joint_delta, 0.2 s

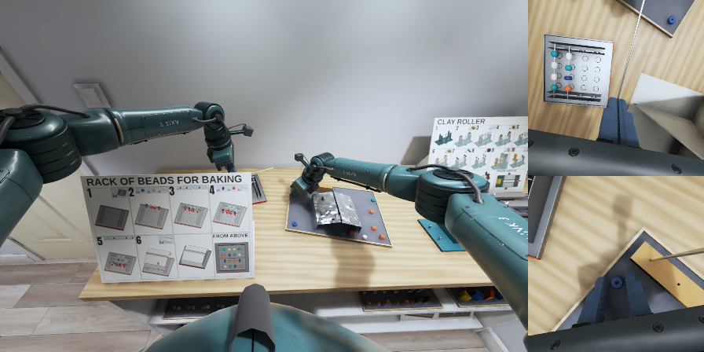R joints 74 24 -100 54 -89 45 -11, 640 -153 23, 31 25 -92, 65 -76 1, 25. L joints 95 18 -107 63 -71 70 -43, 581 73 171, 2 -20 -98, -100 -9 0, 0. Torso joints 485. Base. Camera 114 -4 572, 76 -3 -65, -4 -100 0

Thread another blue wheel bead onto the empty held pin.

R500499499500499499502500 L500500500500500500500499 B500500500
